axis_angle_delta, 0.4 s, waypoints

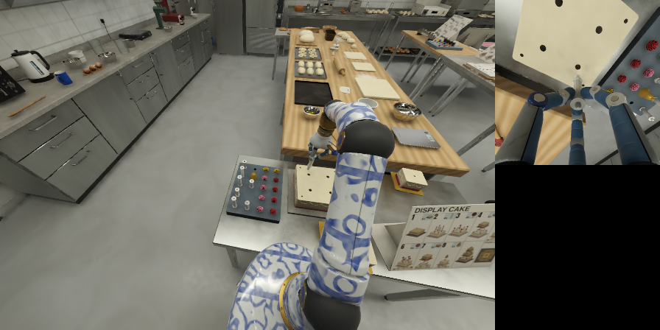R 619 -43 208, 0 1 -100, -1 100 1, 10, tips 0 -12 146, 11 7 146, -12 6 146. Base. Camera 16 165 800, 64 12 -76, 18 -98 0

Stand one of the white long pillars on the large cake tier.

position: -0.5 -8.9 -0.1; rotation: -0.20 0.23 0.95 1.4; gripper: 0.0; thumb: 0.0 1.7 -0.9; index: -2.2 -1.4 -1.5; middle: 2.3 -1.2 -1.5
base: 0.0 0.0 0.0
